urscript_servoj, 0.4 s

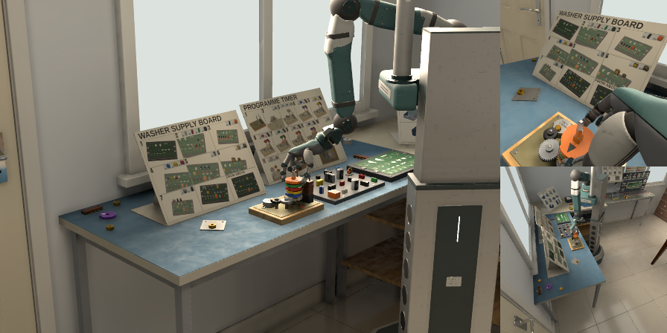R joints -93 66 121 -55 46, -1 479 888, -45 29 -85, 53 85 0, 35, tips 15 13 124, 15 81 126, 6 45 63. Torso joints 826. Base. Camera -2175 672 1625, 95 -2 -31, -3 -100 -1
servoj([-1.6256, 1.1556, 2.1146, -0.9600, 0.8092])
rq_move(162)
set_thumb([0.015, 0.013, 0.124])
set_index([0.015, 0.081, 0.126])
set_middle([0.006, 0.045, 0.063])
set_torso([0.826])
set_base([0.000, 0.000, 0.0000])

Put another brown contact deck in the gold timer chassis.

servoj([-1.6261, 1.1472, 2.1202, -0.9578, 0.8096])
rq_move(151)
set_thumb([0.015, 0.010, 0.124])
set_index([0.015, 0.084, 0.126])
set_middle([0.006, 0.044, 0.073])
set_base([0.000, 0.000, 0.0001])
